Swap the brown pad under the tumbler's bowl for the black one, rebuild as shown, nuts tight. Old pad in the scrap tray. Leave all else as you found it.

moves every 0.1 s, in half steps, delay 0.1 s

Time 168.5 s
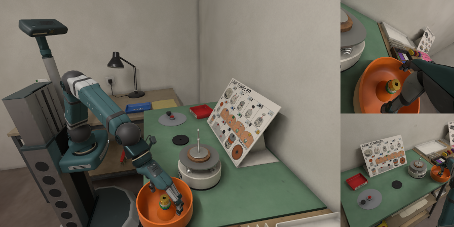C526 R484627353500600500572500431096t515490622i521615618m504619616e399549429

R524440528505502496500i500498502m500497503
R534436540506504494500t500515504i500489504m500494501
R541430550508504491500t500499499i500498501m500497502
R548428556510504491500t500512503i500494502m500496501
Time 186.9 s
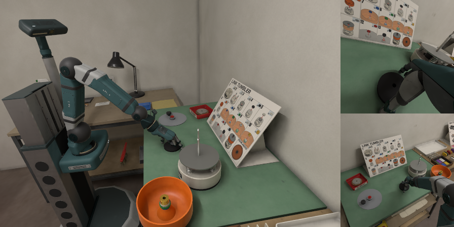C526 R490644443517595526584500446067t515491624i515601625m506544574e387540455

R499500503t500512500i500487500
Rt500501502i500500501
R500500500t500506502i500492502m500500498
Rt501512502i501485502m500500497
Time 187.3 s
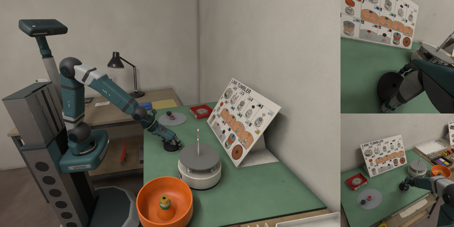C526 R490644444517595527584500446060t515495625i515596626m506544573e387540455

Rt501514502i501484501m500500497
Rt500515502m500500497
Rm500500497
Rm500500497
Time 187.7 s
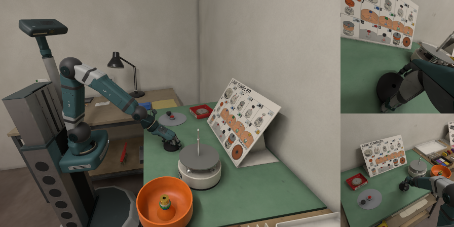C526 R490644444517595526584500446058t514496625i515594626m506544569e387540455

Rm500500497
hold
Rt501514502m500500497
R500494500
R500484500m500500497
R500470500
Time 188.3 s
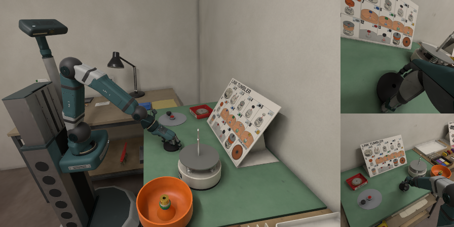C526 R490643444517595526584500446058t515496625i515594626m506544565e386540455

R501456497
R505440490500502500500
R509426482500504500500
R514416472500506500500
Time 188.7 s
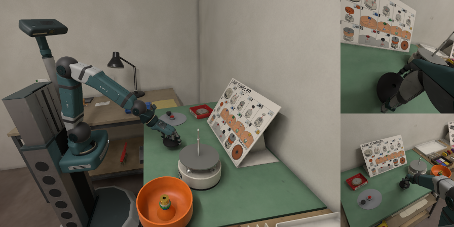C526 R491633442517595526584500445058t515496625i515594626m506544563e380539456

R519408462500508500500
R524406452500510500500
R527408447500510500500
R530410442500510500500
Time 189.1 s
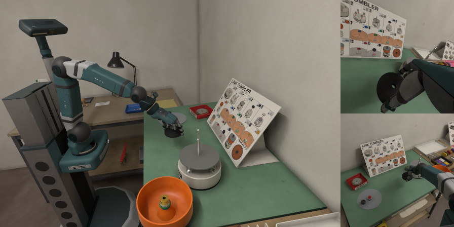C526 R495614434519595526580500440058t515496625i515594626m506544563e378539455

R533414439500510500500
R533418435500510500500
R534422430500510500500
R535426428500510500500
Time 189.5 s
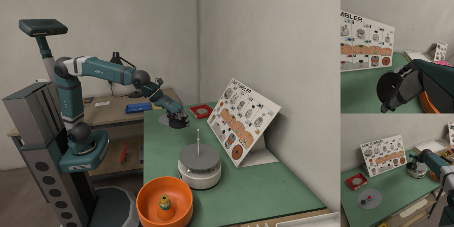C526 R502596421520595524575501434058t515496625i515594626m506544563e385540452

R539430424499510498500
R539438424499510498500
R537450425499510498500
R534470430500510500500
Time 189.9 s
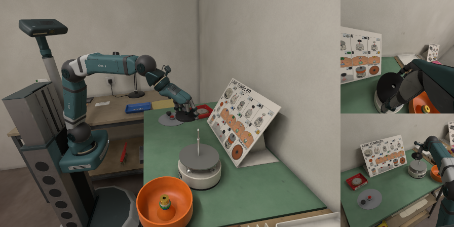C526 R511582406522595522570500429058t515496625i515594626m506544563e397544446

R529490440500508500500
R523510453
R515526470499504498500
R507532483
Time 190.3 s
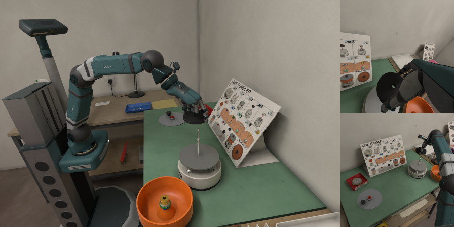C526 R517581395523595521567501425058t515496625i515594626m506544563e404548441

R501530491
R499516496
hold
R500500500
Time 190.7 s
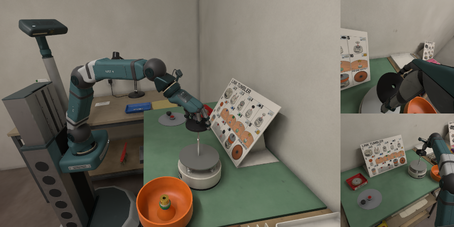C526 R517586393524595521566500425058t515496625i515594626m506544563e404548441

R500500500
hold
R499504498
R501508497
R501512497
R501516497
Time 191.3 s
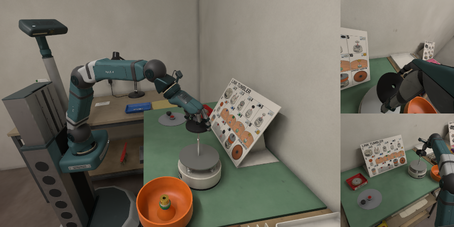C526 R518587393524595521566500425058t515496625i515594626m506544563e404548440

R499520498
R500528500
R500532500
R498532501500500500500
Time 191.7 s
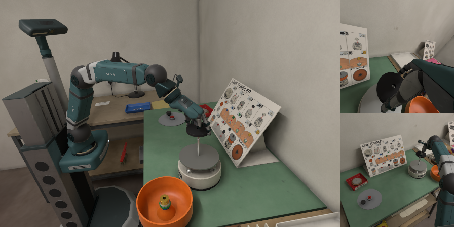C526 R518592393524595521566500425058t515496625i515594626m506544563e404548440

R498528501
R500522500
R500512500
hold
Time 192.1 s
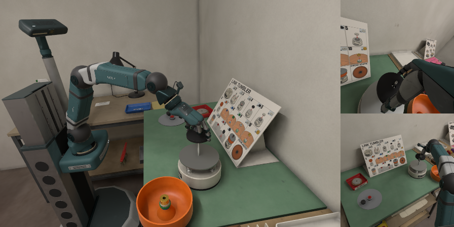C526 R518598393524595521566500425058t515496625i515594626m506544563e404548441

hold
R500500500
hold
R500502500
R500506500
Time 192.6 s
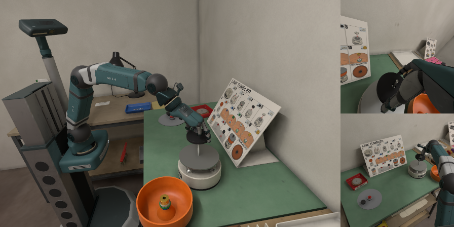C526 R517598393524595521566500425058t515496625i515594626m506544563e404548441

R500510500
R500512500
R500510500
hold
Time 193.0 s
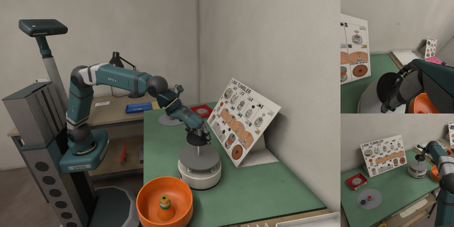C526 R518600393524595521566500425058t515496625i515594626m506544563e404548441

hold
hold
R499510498
R499520498
R500530500
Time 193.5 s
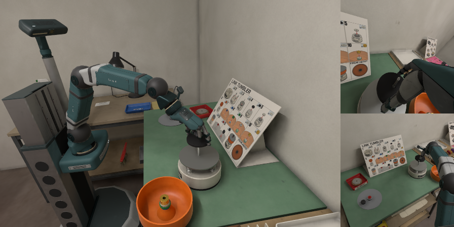C526 R518603393524595521566500425058t515496625i515594626m506544563e404548440

R500534500
R500536500
R500536500
R498538501
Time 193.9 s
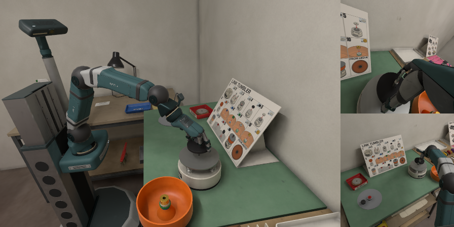C526 R518610393524595521566500425058t515496625i515594626m506544563e405548440

R500538500t501513502i500485501m500501499
R500532500
R500526500
R500518500
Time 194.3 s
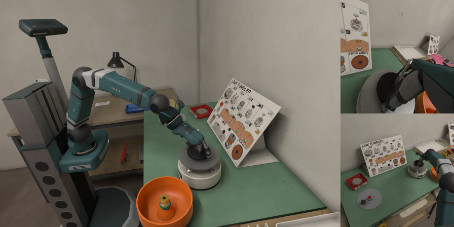C526 R518617393524595521566500425059t515496625i515593626m506545562e406549439

R500512500
hold
hold
hold
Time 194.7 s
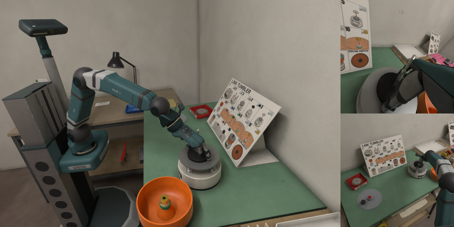C526 R518619393524595521566500425059t515496625i514593626m506545562e406549439

Rt500507501i501493501
R500496500t500499500i500500501
R498480501t500498500i500502500
R498460501t500497499i499503500
R500438500i500503500
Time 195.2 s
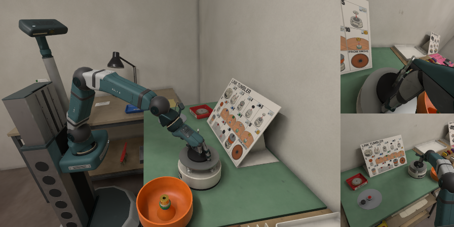C526 R518616393524595521566500425062t515494625i515595626m506545562e405549440

R502422499t500499500i500505499m500499503
R500408500i501504499m500498507
R498402501t500499500m500498508
R500410500m500499507
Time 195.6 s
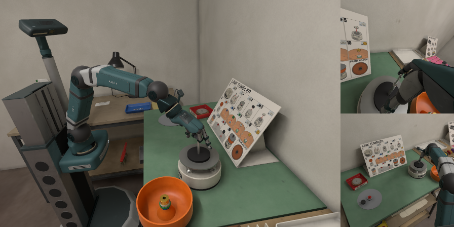C526 R517599393524595521566500425064t515492624i515598626m506543567e404548441

R503424501i500504499m500501505
R503444510500498500500
R504460524500496500500m500501502
R508472546500492500500
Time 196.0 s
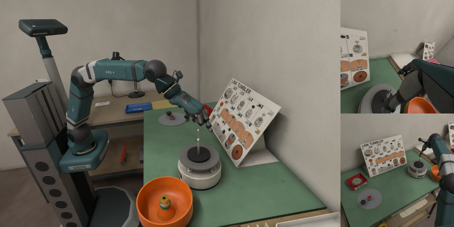C526 R518585394524595521566500425067t515491624i515602625m506544573e404548441

R513482565500488500500
R517494585500484500500
R519502597500482500500
R522508606500482500500
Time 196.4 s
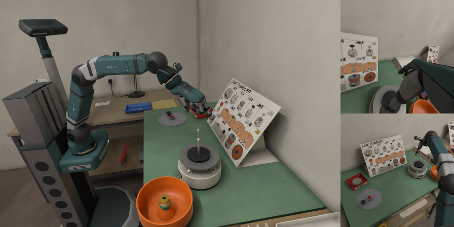C526 R520582408521595523573500432067t515491624i515602625m506544574e403547445

R521512609502482499500
R521516609500480500500
R521518609500480500500
R522520608500480500500
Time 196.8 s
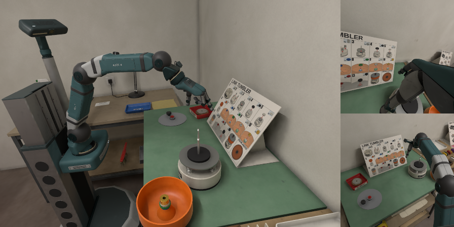C526 R524584430518595525582500443067t515491624i515602625m506544574e403546451

R521524609502482499500
R521526609502482499500
R521526609500482500500
R520528607500480500500
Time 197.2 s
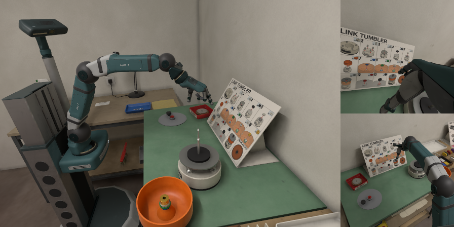C526 R528589452515595528589500454067t515491624i515602625m506544574e405547456

R520530607500482500500
R520530607502482499500
R520534607500482500500
R519534605500482500500
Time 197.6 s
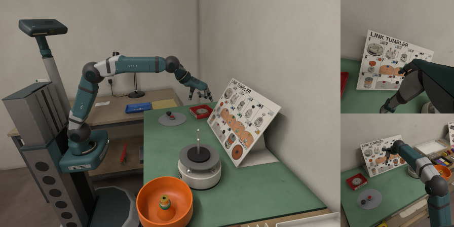C526 R532596474510595529594500467067t515491624i515602625m506544574e410549461

R517536606502484499500
R517540606502484499500
R518540601500484500500
R517544599500484500500
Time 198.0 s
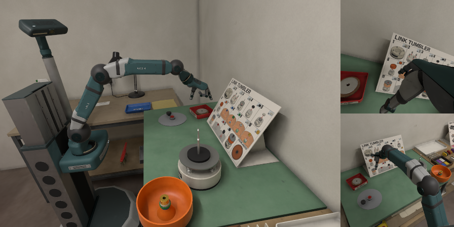C526 R536604496506595530598500479067t515491624i515602625m506544574e417554467

R518546601502486499500
R517550598502486499500
R516554594502486499500
R516560587501488497500
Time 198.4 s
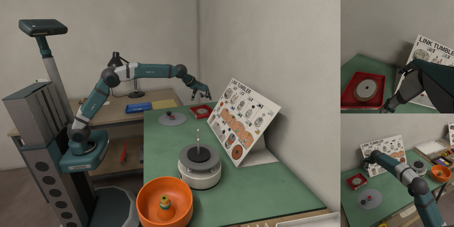C526 R539614516503595531599501489067t515491624i515602625m506544574e425561475

R513562580501490497500
R510562562500492500500
R507554540500494500500
R503540522
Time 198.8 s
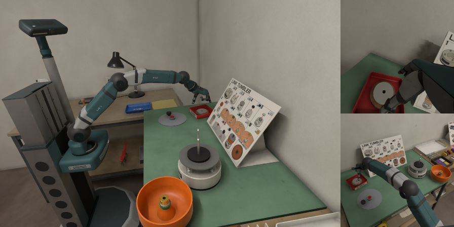C526 R542627530501595531600500496067t515491624i515602625m506544574e430569481

R501526510
R501514502
R500504500
hold
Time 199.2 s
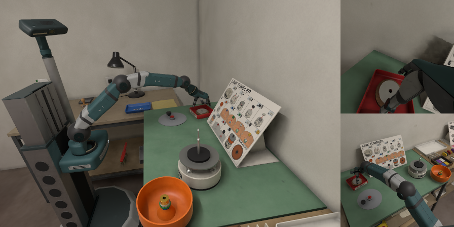C526 R542632532501595531600500497067t515491624i515602625m506544574e431570482

hold
R500510500t500512500i500488500
R500524500
R500532500t500511500i500489500
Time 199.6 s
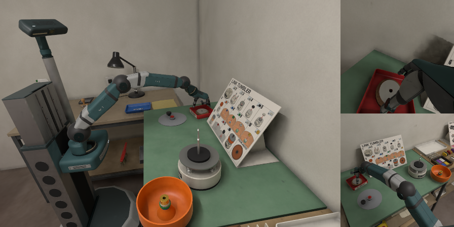C526 R542634532501595531600500497053t515500625i515592626m506544574e431571482

R502532499t500510500i500489500
R499524498t500513500i500487500
R499514498t500512500i500488500
R500504500t500510500i500488500
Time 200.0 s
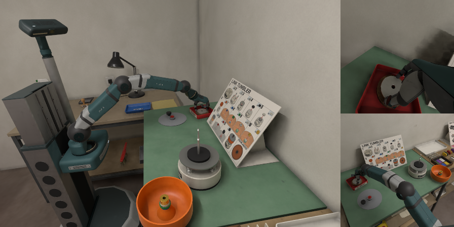C526 R542639532501595531600500497033t515513625i515579625m506544574e432572482

Rt500509500i500502500
Rt500503499i500495499
Rt501509498i502489498m500500497
Rt501513498i502482498
Rm500500497
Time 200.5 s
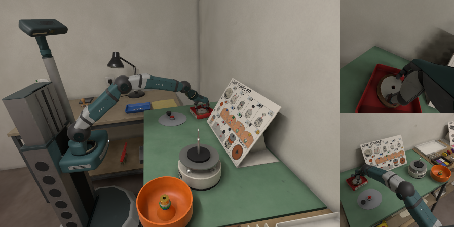C526 R542639532501595531600500497033t515514624i515579625m506544572e432572482

Rm500500497
Ri501484497m500500497
Rm500500497
Rm500500497
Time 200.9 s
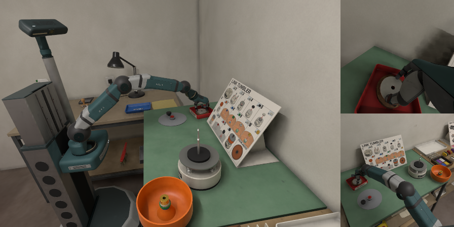C526 R542639532501595531600500497033t515513625i515578626m506544568e432572482

hold
Rm500500497
hold
Rm500500497
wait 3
R500494500
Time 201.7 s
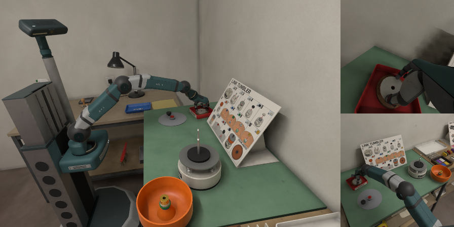C526 R542639532501595531600500497033t515513625i515578626m506544563e432572482

R500484500
R500470500
R499460498
R498454488500502500500
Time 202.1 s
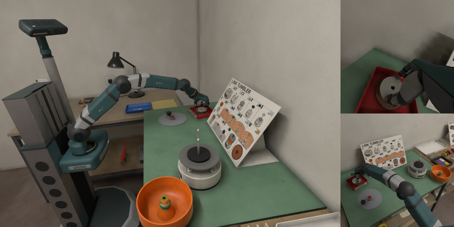C526 R542634532501595531600500497033t515513625i515578625m506544563e431571482

R496450474500504500500
R492448454500506500500
R487448439500508500500
R484446423500510500500
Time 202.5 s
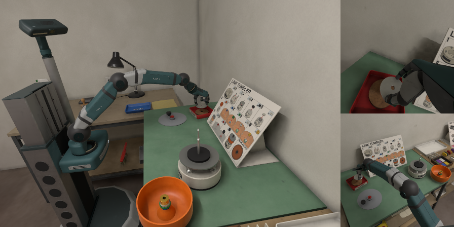C526 R541623524502595532600500493033t515513625i515578625m506544563e427564478

R484446413500512500500
R482450407500514500500
R481452403501514502500
R483454401499514503500
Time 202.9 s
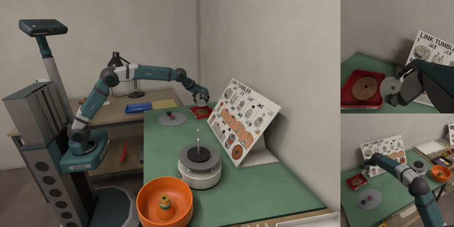C526 R537613505506595532599500483033t515513625i515578625m506544563e419556470

R483456401498514501500
R482458399500516500500
R482458399500516500500
R482460399500516500500
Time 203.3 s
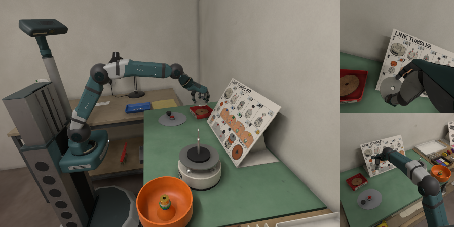C526 R533604485509595531596500472033t515513625i515578625m506544563e412550463

R481462397498516501500
R479462397499518503500
R481464395501518502500
R481464397500518500500
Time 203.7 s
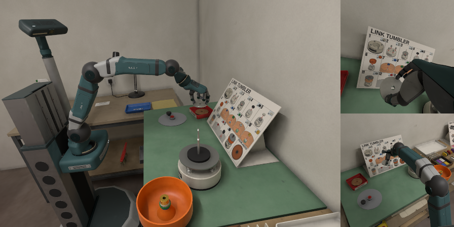C526 R530596464513595529592500460033t515513625i515578625m506544563e407547457

R481466395500518500500
R480468393500518500500
R480470393498518501500
R480470393498518501500
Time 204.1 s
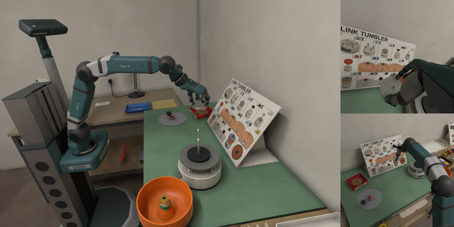C526 R526589442516595527586500448033t515513625i515578625m506544563e403546453

R480472393500520500500
R480474393500520500500
R478476394500518500500
R478480394498518501500
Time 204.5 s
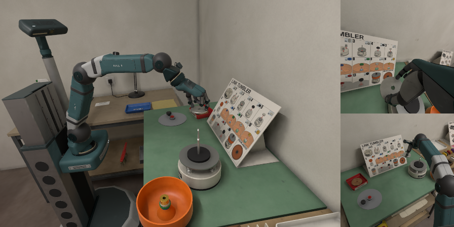C526 R522584421520595525577500437033t515513625i515578625m506544563e403546448

R479484397500518500500
R482492405500516500500
R484498417500514500500
R487504433500512500500
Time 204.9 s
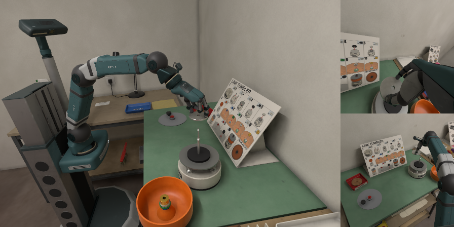C526 R519581401523595522569500428033t515513625i515578625m506544563e404547443

R490512449500508500500
R493516466498504501500
R494516481498502501500
R495510491
